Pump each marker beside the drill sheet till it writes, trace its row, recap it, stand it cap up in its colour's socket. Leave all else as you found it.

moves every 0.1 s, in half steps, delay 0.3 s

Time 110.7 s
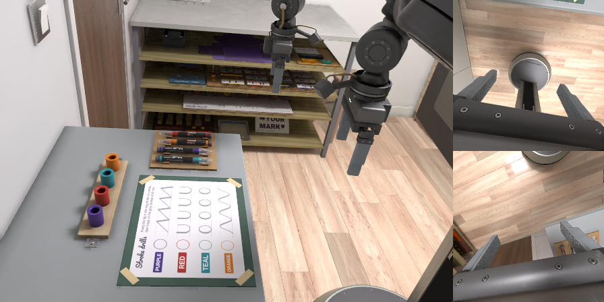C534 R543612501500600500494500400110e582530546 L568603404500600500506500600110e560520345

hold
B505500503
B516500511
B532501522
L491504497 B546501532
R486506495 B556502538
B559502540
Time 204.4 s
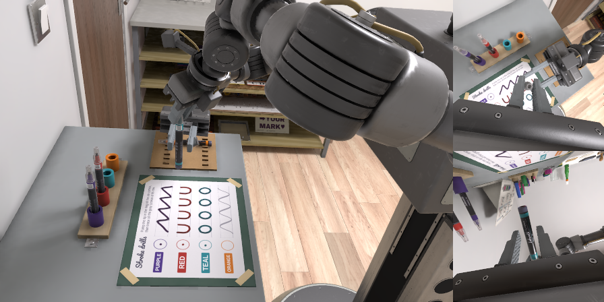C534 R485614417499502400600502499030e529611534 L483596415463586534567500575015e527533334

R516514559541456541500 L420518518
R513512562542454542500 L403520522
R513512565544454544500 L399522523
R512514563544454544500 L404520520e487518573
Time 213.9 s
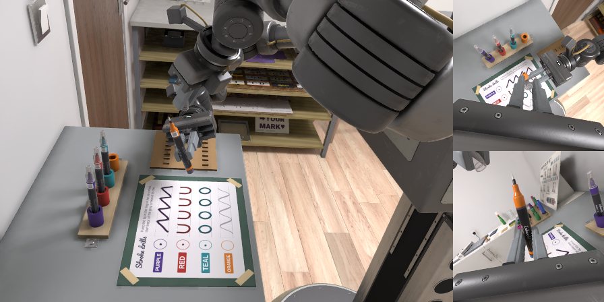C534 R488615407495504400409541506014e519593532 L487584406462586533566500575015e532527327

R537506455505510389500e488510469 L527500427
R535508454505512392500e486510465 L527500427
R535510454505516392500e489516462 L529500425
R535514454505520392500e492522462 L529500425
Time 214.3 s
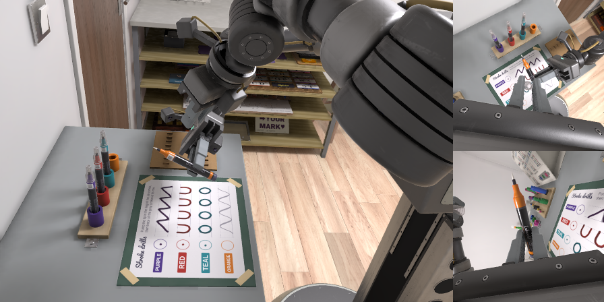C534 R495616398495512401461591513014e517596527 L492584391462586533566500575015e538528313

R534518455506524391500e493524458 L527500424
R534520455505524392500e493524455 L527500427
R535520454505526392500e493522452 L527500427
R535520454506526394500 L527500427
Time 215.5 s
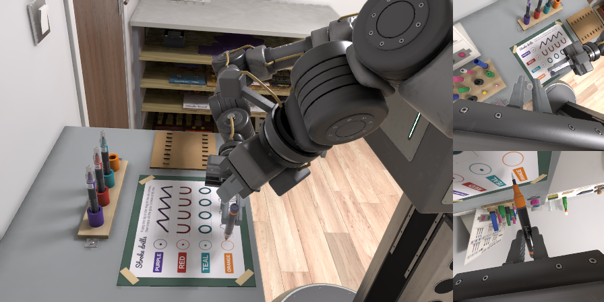C534 R513625374497531405600502498014e513606503 L508584347462586533566500575015e570535278

L505500486
hold
hold
hold
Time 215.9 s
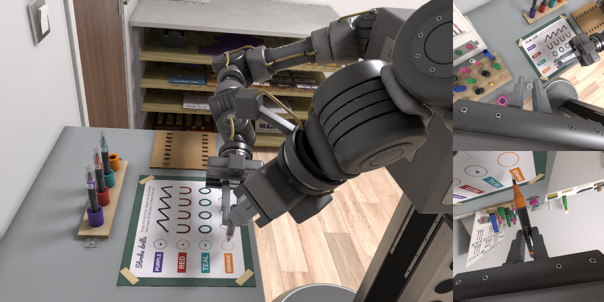C534 R513625373498531405600500498014e513606503 L512584338463587533566500575015e579539272

hold
R502516504
R500532508
R500532508500502500500
R499516504
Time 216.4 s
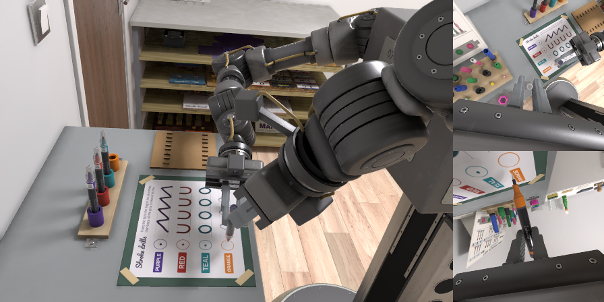C534 R513625373498531405600500498014e513606503 L512585337463587533566500575015e579539272

R500496497
R500482494
R500476494
R500478497
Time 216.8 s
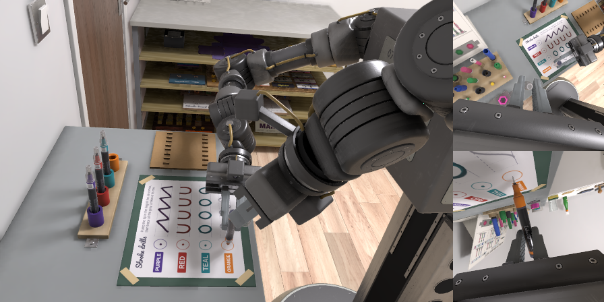C534 R513629375497530405600500497014e515610504 L512584338463587533566500575015e579539272

R500486500
R500492500
hold
hold
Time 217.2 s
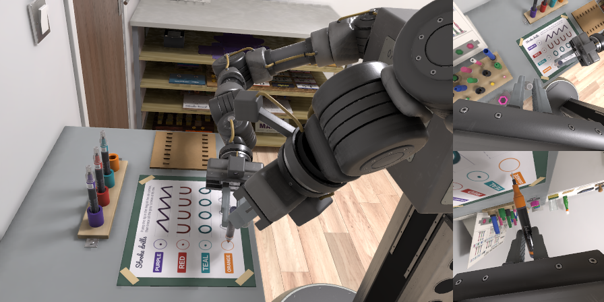C534 R513626374497531405600500497014e513608503 L512585337463587533566500575015e579539272

hold
R502518504
R502534507
R500534508
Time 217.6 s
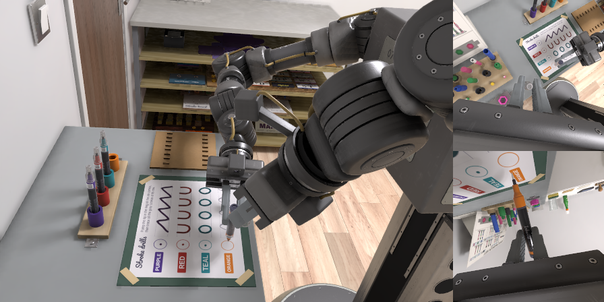C534 R513625374497531405600500497014e513607503 L512585338463587533566500575015e579539272

hold
R499496499
R498484493e487478493
R498476493e486474492
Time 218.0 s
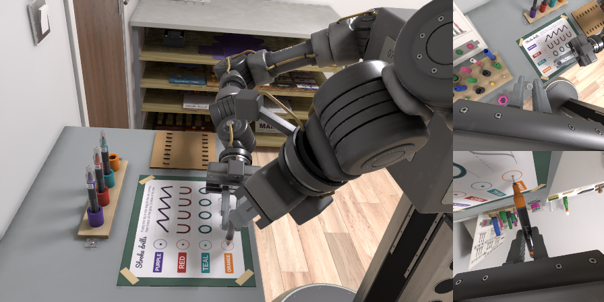C534 R513629374497530405600500497014e515610504 L512584338463587533566500575015e579539272

R500478497e489478495
R501484501e496492499
R501494501
hold
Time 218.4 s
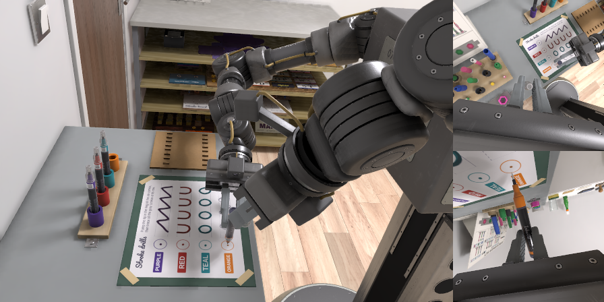C534 R513626374497531405600500497014e513607503 L512585337463587533566500575015e579539272

hold
hold
R500518503
R500532506500498500500
R502532507
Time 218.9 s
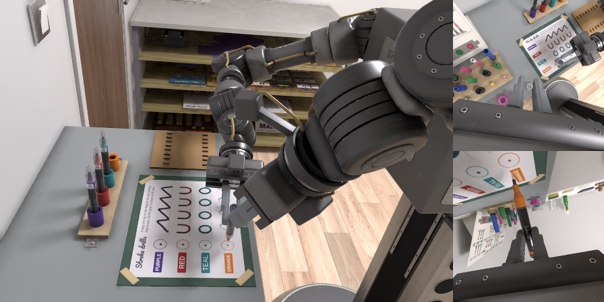C534 R513625374497531405600500497014e513606503 L512585338463587533566500575015e579539272

hold
R500498497
R498484493
R500480494
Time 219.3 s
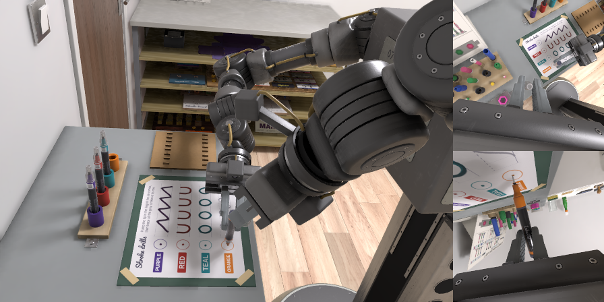C534 R513629374498530405600500498014e514609504 L512584338463587533566500575015e579539272

R500486497
R500506503
R502520507
R502524507
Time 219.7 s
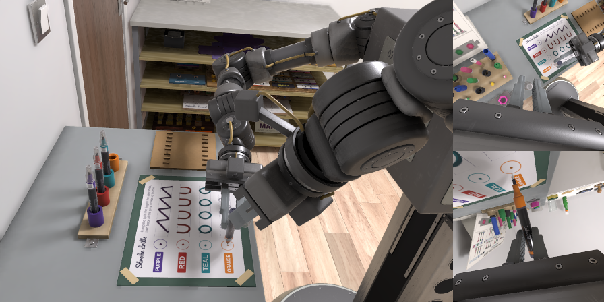C534 R513627374498531405600500498014e513608503 L512585337463587533566500575015e579539272

hold
R499498499
R501484499
R509484522
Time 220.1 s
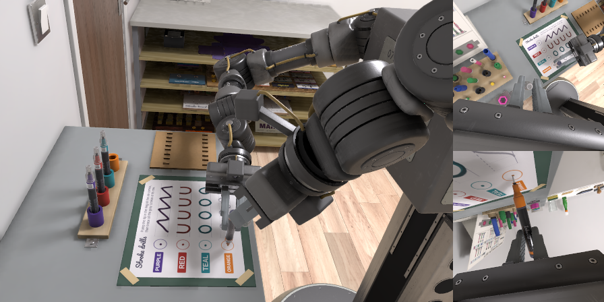C534 R513629374498530405600500498014e514609504 L512584338463587533566500575015e579539272

R517492549
R514498546
hold
R501498501500500500500
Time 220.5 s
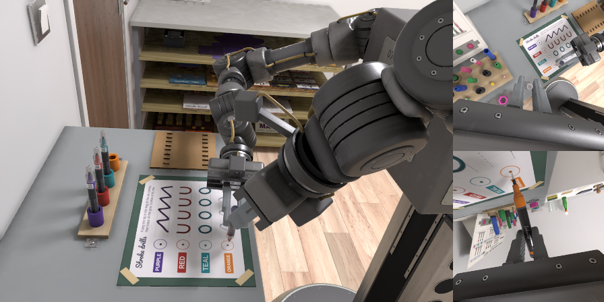C534 R514627377498531405600500497014e514608505 L512585337463587533566500575015e579539272

hold
hold
R500508506
R500516514e506502511
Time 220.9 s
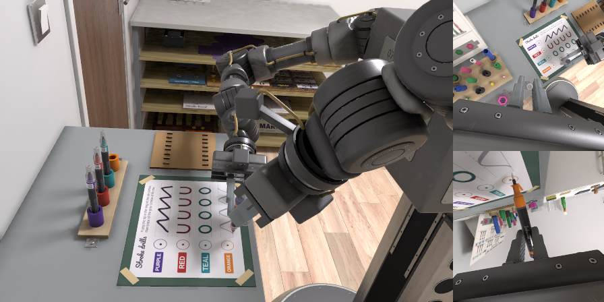C534 R516627381498531405600500498014e516608510 L512584338462587533566500575015e579539272

R496516516
R489506515
R476502514
R467500515
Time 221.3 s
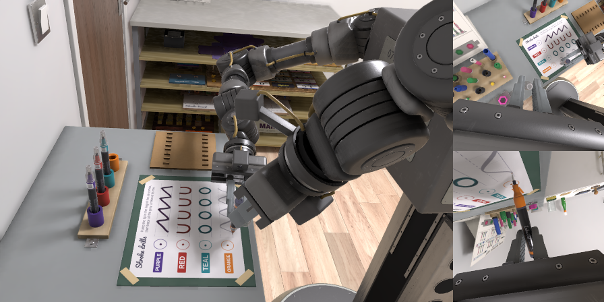C534 R516628382498531405600500497014e516609511 L512584338463587533566500575015e579539272

R468500517
R476502516
R491502516
R503502517
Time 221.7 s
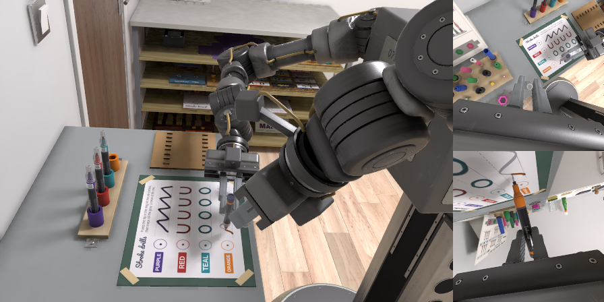C534 R511628385498531405600500498014e516607514 L512585337462587533566500575015e579539272

R518502519
R528502520
R530502520
R526502519
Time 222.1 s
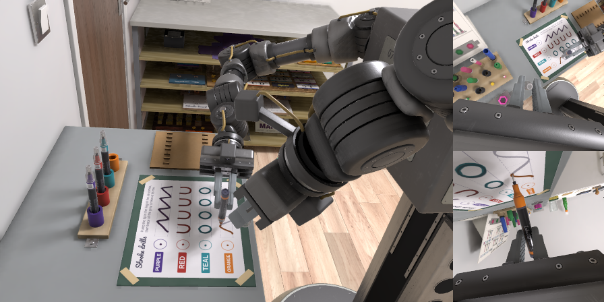C534 R510628388497531405600500497014e517606517 L512585337463587533566500575015e579539272

R515502516
R500502514
R484502515
R472502518
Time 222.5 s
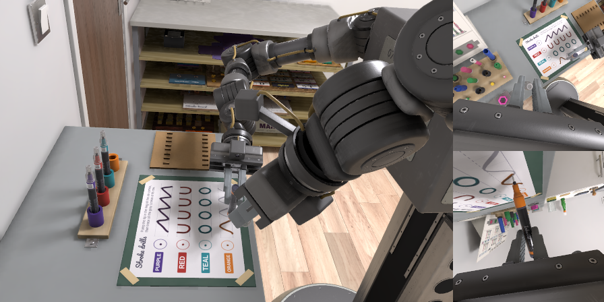C534 R514628392497531405600500497014e519607521 L512585338463587533566500575015e579539272

R467502518
R469500518
R481500515
R495502514
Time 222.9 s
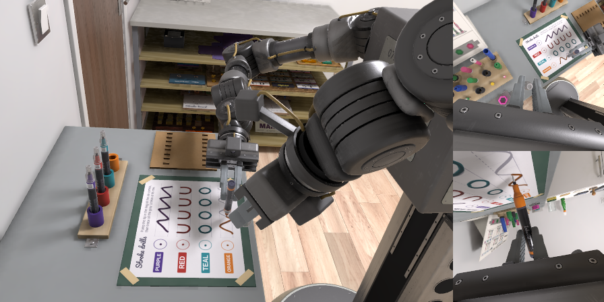C534 R512628395498531405600500498014e520606524 L512585338462587533566500575015e579539272

R510502515
R523502519e508494521
R529502522e511496524
R529502522
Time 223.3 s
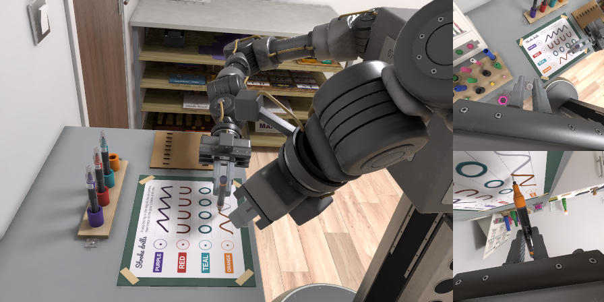C534 R509628398498531405600500497014e520605526 L512585337463587533566500575015e579539272

R520502519
R510500515
R492502514
R479502516
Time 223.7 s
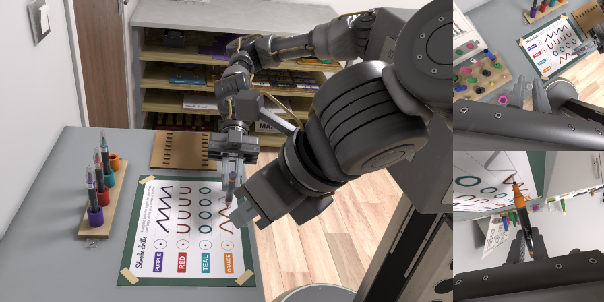C534 R514628402497531405600500497014e523604530 L512585338463587533566500575015e579539272

R468502517
R467500518
R474500516
R486502515
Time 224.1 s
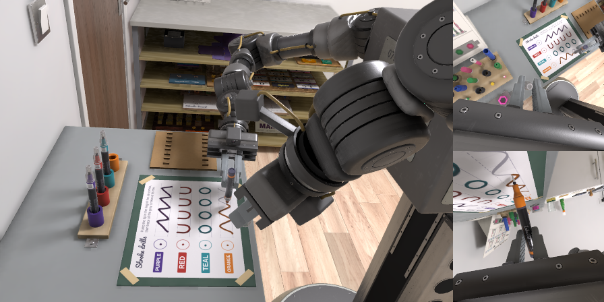C534 R512628405498531405600500498014e524604533 L512585338462587533566500575015e579539272

R503502514
R516502518
R526500522
R530502523
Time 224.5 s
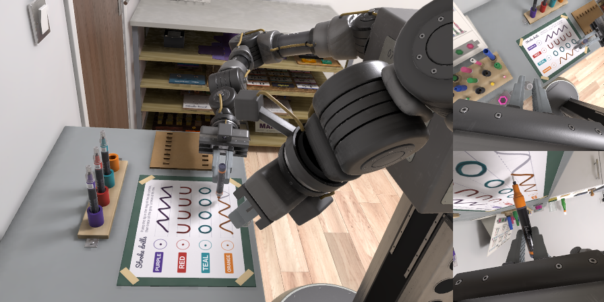C534 R508628408498531405600500497014e524602535 L512585338463587533566500575015e579539272

R526502519
R516502515
R500500514
R486500515
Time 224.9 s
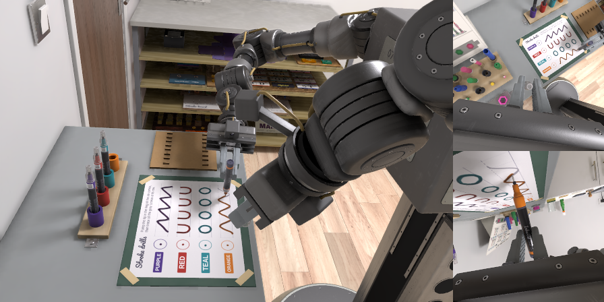C534 R512628412497531405600501497014e527602539 L512585338463587533566500575015e579539272

R474502516
R467502518
R471502517
R481500515
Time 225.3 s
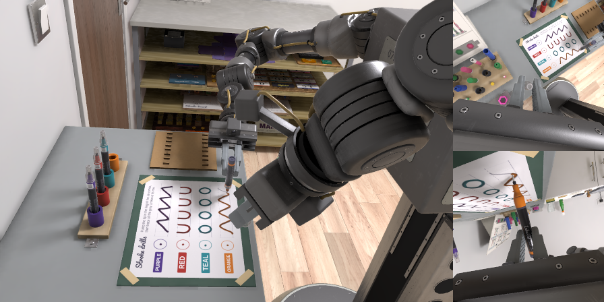C534 R512628415498531405600500498014e529601542 L512585338463587533566500575015e579539272

R492492506
R499484499
R500486494
R500492497
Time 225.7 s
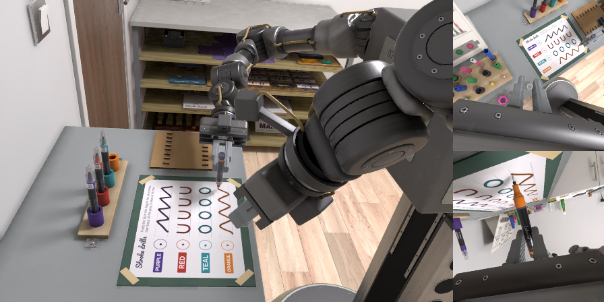C534 R507628418498531405600500497014e530600543 L512585338463587533566500575015e579539272

hold
hold
hold
R496496499499498513500 L497500509
R491492497498494528500e496492499 L492500520
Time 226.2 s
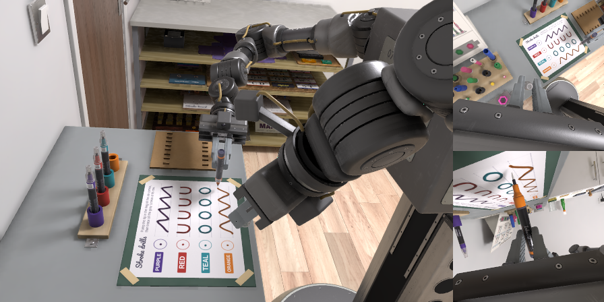C534 R507626417498531405600500497014e529599543 L512585338463587533566500575015e579539272

R484488496496486554500 L486500542
R479486496495482575500 L479500557
R474482495495478594500 L474502569
R474478495495476602500 L473502573e445474541
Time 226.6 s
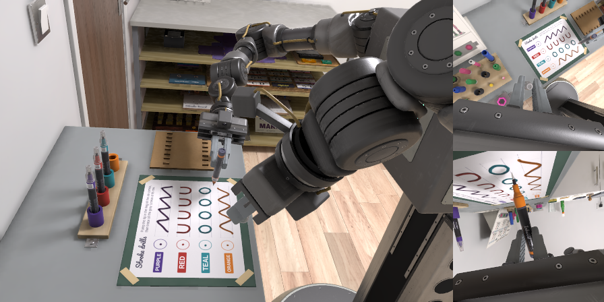C534 R506625417497530405600509499014e529598543 L511585339462587533566500575015e578538273

R474476492494474606500 L474502574
R474478492494476606500e488488492 L474500572
R474478492494476606500e487488491 L474500574
R473480494495478608500e488488492 L473500573
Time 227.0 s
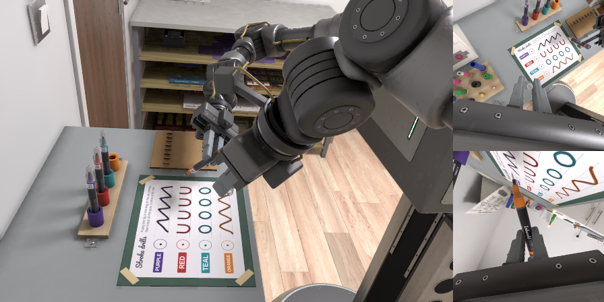C534 R501621416494523403570570513014e528598542 L506585354463587533566500575015e567534280

R473484494497482609500e490496488 L474502574
R473488494495486611500e493498490 L473502576
R473492494495490611500e491498489 L474502574
R473492494492490611500 L471500575
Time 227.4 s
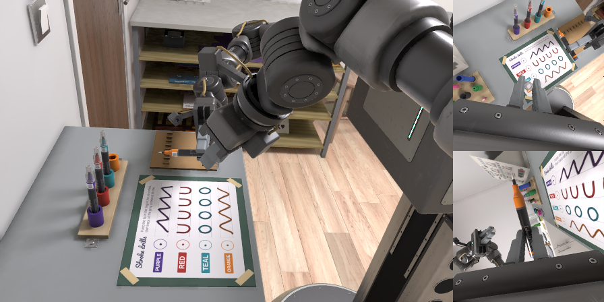C534 R496617415496516401503599516014e526596540 L500585368463587533566500575015e556530290

R473494494494492609500 L473500573
R474494495495492608500 L474500574
R476494494495492605500 L474500574
R479494494495492594500 L474502574
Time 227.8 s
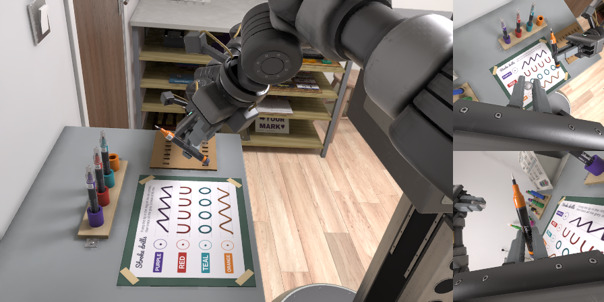C534 R491616413494509401440579511014e524595538 L496585381463587533566500575015e546527303

R484496496497494571500 L473502573
R490498496497498547500 L474502572e473492570
R496498499499500524500 L475500570e477492569
L478498564e479496563
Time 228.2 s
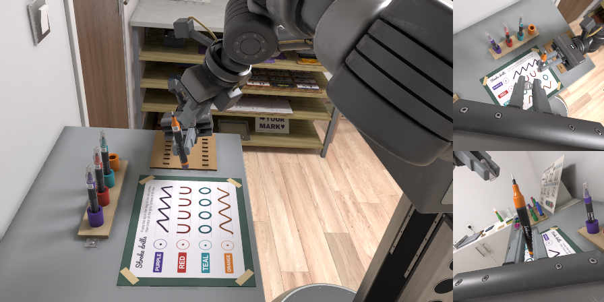C534 R485615412496501400401515504014e522596535 L490586398463587533566500575015e537526316

L483500550e485498549
R500500500 L488500533
L495500514
hold
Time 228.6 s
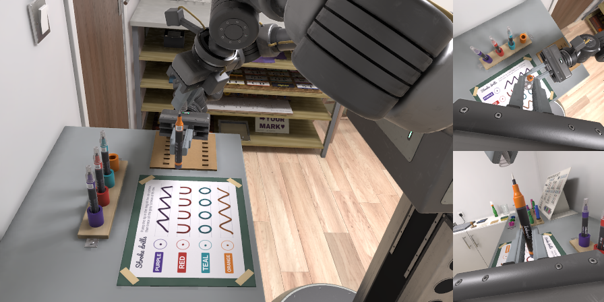C534 R484614412497500400400500503014e521596534 L485586410463587533566500575015e532525330

hold
hold
L500500500
L497506500
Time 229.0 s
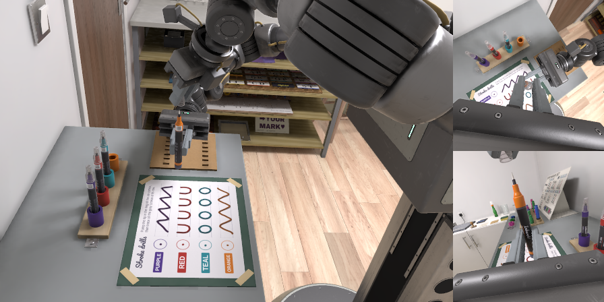C534 R484614412497500400400500503014e521595534 L484586415463587533566500575015e531525335

L497518500
L497530500
L499538499
L500538500
L501530499
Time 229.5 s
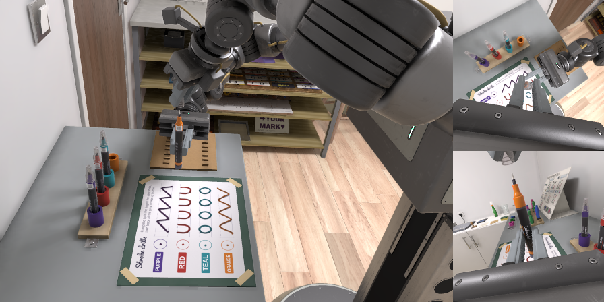C534 R484614412497500400400500503014e521595534 L483587415463587533566500575015e530526335

R500498500 L501524499
R500494500499498501500 L501520499
R501492499 L500518500
R500486497497500500500 L500518500
